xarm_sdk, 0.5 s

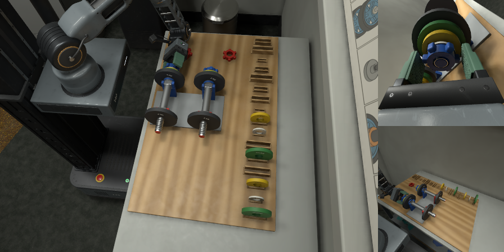R 360 119 95, -3 -100 0, -64 2 -77, 67. Base. Camera 575 -585 1006, -12 45 -89, 99 12 -7
arm.set_servo_cartesian([359.7, 118.8, 94.8, -90.0, -39.8, 178.3])
arm.set_gripper_position(606)
base.move(0.0, 0.0, 0.0)

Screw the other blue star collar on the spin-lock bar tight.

arm.set_servo_cartesian([359.7, 118.9, 94.7, 89.5, -79.4, -1.3])
